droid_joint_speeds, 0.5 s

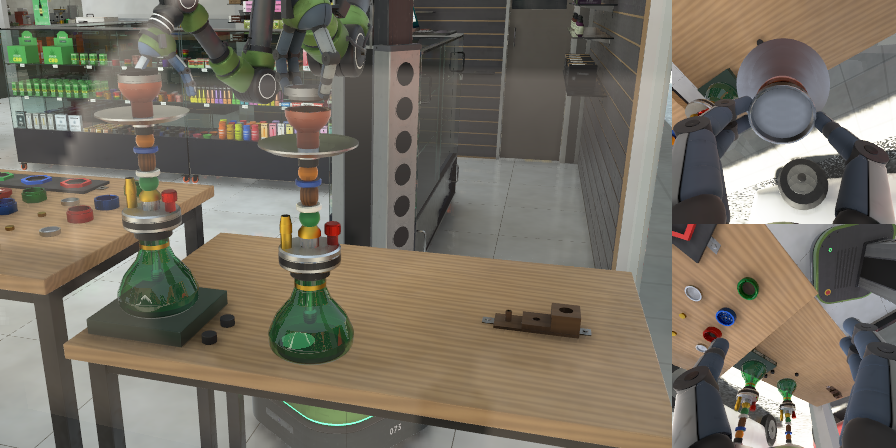R joints -12 4 135 -4 -98 -161, 466 -122 1063, 2 17 -98, -100 9 0, 126, tips 0 -72 145, 12 71 146, -12 71 147. L joints 32 45 85 -34 -103 -139, 573 600 1149, 0 0 -100, 2 100 0, 64, tips 0 40 145, 12 -41 147, -12 -42 147. Torso joints 677. Base. Camera 1227 1457 1277, -61 -73 -31, -77 64 0

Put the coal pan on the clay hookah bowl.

[0.00, 0.00, 0.00, 0.00, 0.00, 0.00, 0.00, 0.000, 0.000, 0.000, 0.000, 0.000, 0.000, 0.000, 0.000, 0.000, 0.00, -0.04, -0.04, 0.02, 0.04, 0.03, 0.61, 0.000, 0.000, 0.000, 0.000, 0.000, 0.000, 0.000, 0.000, 0.000, 0.000, 0.000, 0.000, 0.000]
